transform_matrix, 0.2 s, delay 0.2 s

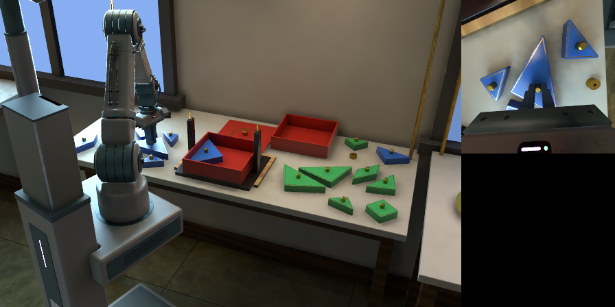R 422 285 42, 0 -1 -100, -100 -7 0, 13. Base. Camera -656 -989 939, 67 55 -50, 64 -77 0
matrix: 0.065 -0.998 0.001 0.422 -0.998 -0.065 -0.008 0.285 0.008 -0.001 -1.000 0.042; gripper: 0.013
base: 0.000 0.000 0.000

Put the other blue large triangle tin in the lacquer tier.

matrix: 0.065 -0.998 0.003 0.420 -0.998 -0.065 -0.007 0.283 0.007 -0.002 -1.000 0.059; gripper: 0.000
